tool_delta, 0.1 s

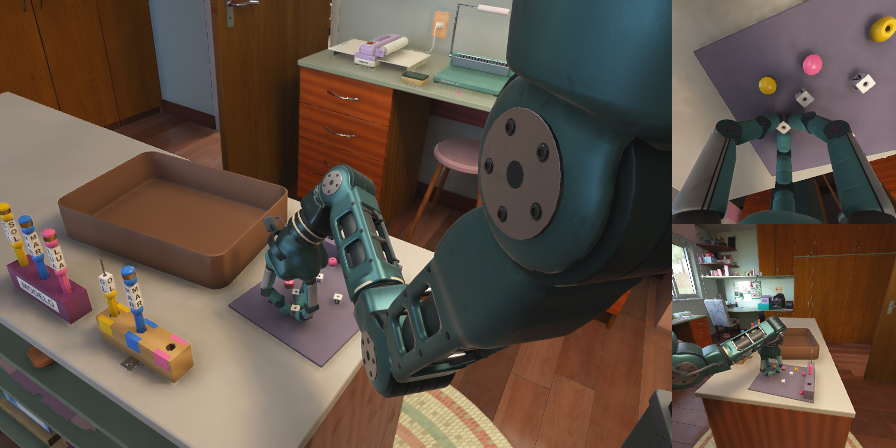R -32 591 612, 0 100 0, 100 0 7, 13, tips 0 -15 152, 13 7 152, -13 7 152. Base. Camera 614, 3 56 83, 100 -6 0

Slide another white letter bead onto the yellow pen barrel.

R499497478500500500487t500504498i494497498m506497497 B500500500
